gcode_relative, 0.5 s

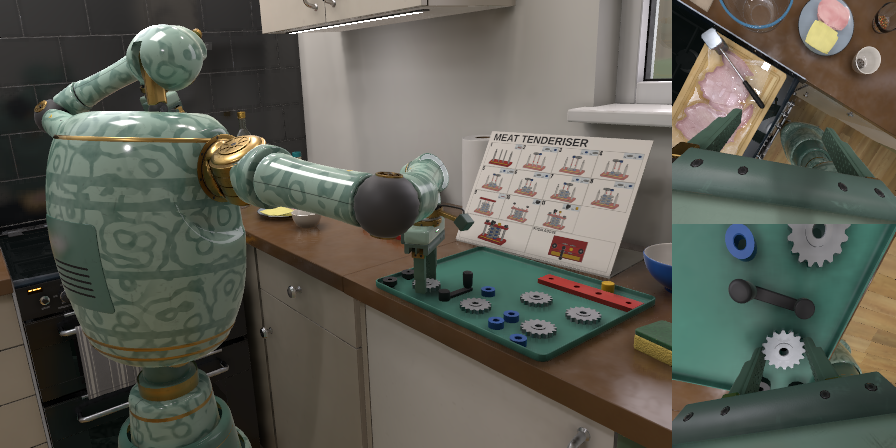R 316 -456 22, -1 0 -100, -98 -21 1, 53. L 336 330 284, 29 0 -96, 0 -100 0, 110. Base. Camera -594 -989 446, 74 61 -27, 62 -78 -6

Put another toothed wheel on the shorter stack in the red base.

T1 G91 G1 X59.2 Y50.2 Z54.8 A0.0 B-0.1 C0.8 S48.8
